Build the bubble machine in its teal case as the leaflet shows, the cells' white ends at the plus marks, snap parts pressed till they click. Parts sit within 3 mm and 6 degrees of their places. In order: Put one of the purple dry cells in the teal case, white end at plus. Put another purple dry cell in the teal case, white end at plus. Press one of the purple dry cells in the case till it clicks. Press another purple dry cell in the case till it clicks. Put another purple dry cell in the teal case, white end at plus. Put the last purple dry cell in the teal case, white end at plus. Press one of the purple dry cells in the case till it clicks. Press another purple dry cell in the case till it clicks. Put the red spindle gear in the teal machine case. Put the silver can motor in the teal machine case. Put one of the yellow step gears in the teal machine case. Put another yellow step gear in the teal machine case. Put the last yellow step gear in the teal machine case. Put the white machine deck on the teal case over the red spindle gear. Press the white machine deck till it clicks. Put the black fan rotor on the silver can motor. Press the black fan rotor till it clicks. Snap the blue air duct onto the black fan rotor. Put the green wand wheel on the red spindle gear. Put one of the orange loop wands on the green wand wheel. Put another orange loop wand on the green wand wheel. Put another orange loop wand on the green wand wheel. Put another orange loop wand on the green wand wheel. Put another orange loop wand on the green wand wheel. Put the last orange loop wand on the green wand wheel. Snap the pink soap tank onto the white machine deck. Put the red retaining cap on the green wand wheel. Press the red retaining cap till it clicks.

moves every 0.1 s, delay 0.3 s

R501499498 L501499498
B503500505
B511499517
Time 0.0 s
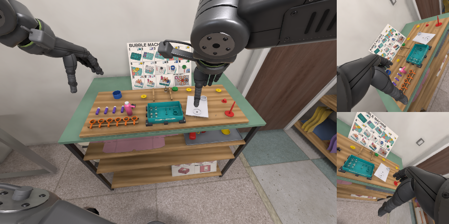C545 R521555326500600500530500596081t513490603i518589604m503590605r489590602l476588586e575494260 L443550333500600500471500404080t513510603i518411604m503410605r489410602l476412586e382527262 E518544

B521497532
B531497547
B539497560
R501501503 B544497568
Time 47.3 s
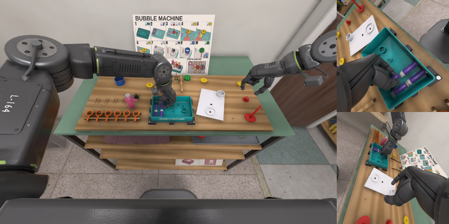C555 R572587336500600500414500550020t512517604i512562605m506537562r492534556l482533550e626543260 L493622345453588499412453499003t513472605i513449605m506463554r492464548l482466544e432547312 E500554

L496506499500504500500
L496506499
hold
L499501499
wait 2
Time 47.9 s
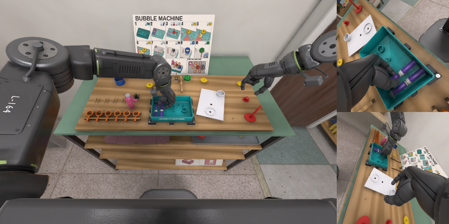C555 R572587336500600500414500550020t512517604i512562605m506537562r492534556l482533550e626543260 L492624345453588501412453502003t513472605i513449605m506463554r492464548l482466544e432548312 E500554

hold
L499500499t501495499i501505499m500500501
L499501499t500498500i500502500m500500501
Lt500501500i500499500m500500499
Lt500501500i500499500m500500499
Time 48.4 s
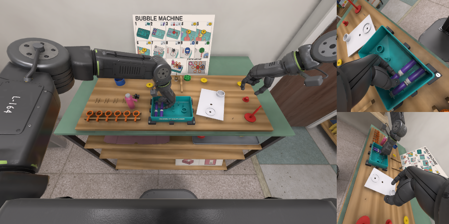C555 R572587336500600500414500550020t512517604i512562605m506537562r492534556l482533550e626543260 L492624345453588501412453502003t513472605i513449605m506463554r492464548l482466544e432548312 E500554

Lt500502500i500498500
L499499499
L501492499
L503484500500500499500i499497500
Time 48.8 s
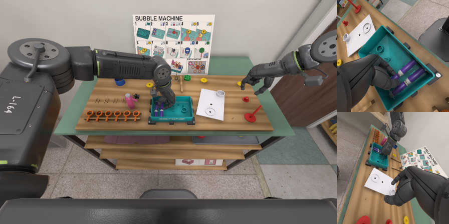C555 R572587336500600500414500550020t512517604i512562605m506537562r492534556l482533550e626543260 L492624345453588501412453502006t513474605i513448605m506463554r492464548l482466544e432548312 E500554

L504484501500500494500
L503488503500499489500i500500499m500500502r500500501l500500501
L502494505500498484500i500501500m500500504r500501504l500502502e481508496
L501497506500498481500r500501503l500501504e478512495
L501499506500498480500m499500506
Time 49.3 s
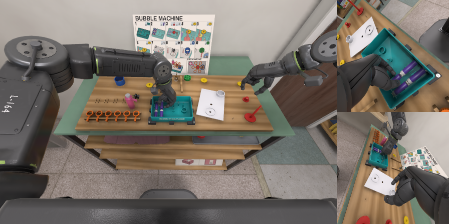C555 R572587336500600500414500550020t512517604i512562605m506537562r492534556l482533550e626543260 L493620345456590501410456502008t513475605i513446605m506463554r492464548l482466544e430547312 E500554

L501500505500498481500r500502503l500500502
L501504504500499485500m499500504l500500501
L500510502500499491500m500500502l500500501
L500515501500499495500r500500501l500500501
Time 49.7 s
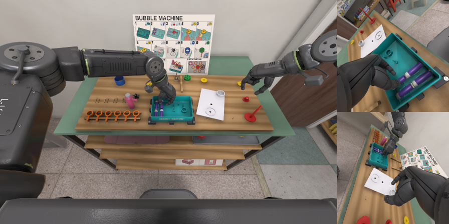C555 R572587336500600500414500550020t512517604i512562605m506537562r492534556l482533550e626543260 L495619347475597500403475500007t513475605i513447605m505463559r492466551l482467547e423551310 E500554

L500517500r500499501l500500501
L499514500500500499500t499499499r500499502l501500502
L499508500t499497499
L499499500t499495499l500500501
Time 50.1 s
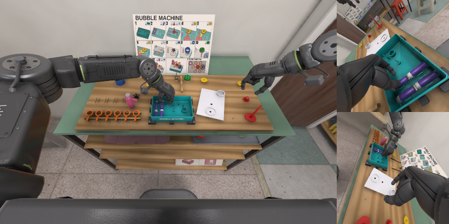C555 R572586336500600500414500550020t512517604i512562605m506537562r492534556l482533550e626543260 L496622348486599500401486499009t513477605i513447605m505464562r492467554l482467549e421556309 E500554

L499490498t499494499
L499487491t499494499e495489499
L500488481t500495499
L499492469t500499500
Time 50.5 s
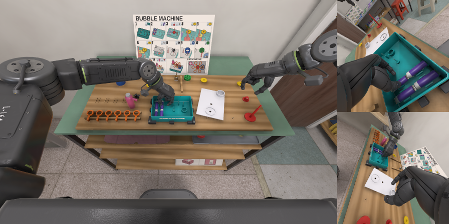C555 R572587336500600500414500550020t512517604i512562605m506537562r492534556l482533550e626543261 L496623349486599500401486499010t513478605i513447605m505463562r492466556l482467550e421556310 E500554

L499497463t500501500
L499503468t500502501
L499509477
L499514487
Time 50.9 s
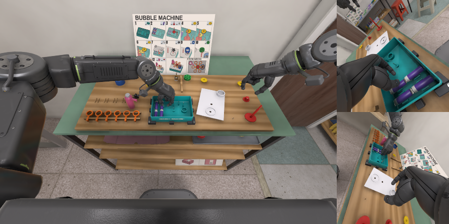C555 R572586336500600500414500550020t512517604i512562605m506537562r492534556l482533550e626543260 L496620342486599500401486499005t512473604i513447605m505463562r492466556l482467550e417552307 E500554

L499516493
L499514497t503498499
Lt504497499
Lt506495499
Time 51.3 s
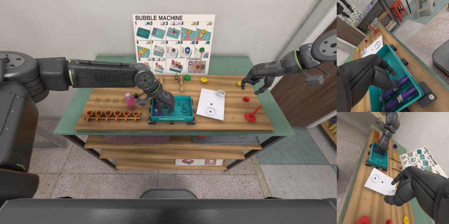C555 R572586336500600500414500550020t512517604i512562605m506537562r492534556l482533550e626543260 L496622335486599500401486499009t509477605i513447605m505463562r492466556l482467550e415552307 E500554

hold
Lt507493500
Lt508492500
hold
